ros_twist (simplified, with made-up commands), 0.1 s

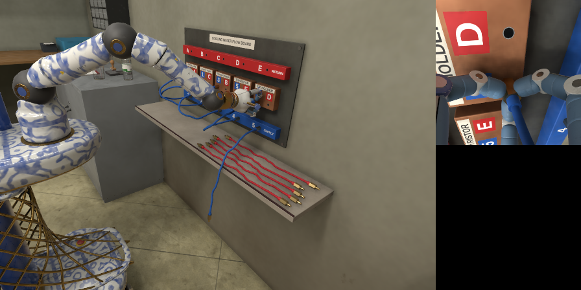R 770 -296 996, 97 10 -21, -23 48 -85, 11, tips 0 -12 128, 12 8 131, -12 9 131. Base. Camera 8 -992 1314, 56 69 -46, 79 -61 4

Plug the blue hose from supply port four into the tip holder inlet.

twist: {linear: {x: -0.036, y: -0.001, z: -0.001}, angular: {x: 0.00, y: 0.00, z: 0.00}}
gripper: {position: 0.012}
thumb: {thumb_x: 0.000, thumb_y: 0.000, thumb_z: 0.000}
index: {index_x: 0.000, index_y: 0.000, index_z: 0.000}
middle: {middle_x: 0.000, middle_y: 0.000, middle_z: 0.000}
cmd_vel: {linear: {x: 0.003, y: -0.001}, angular: {z: 0.01}}
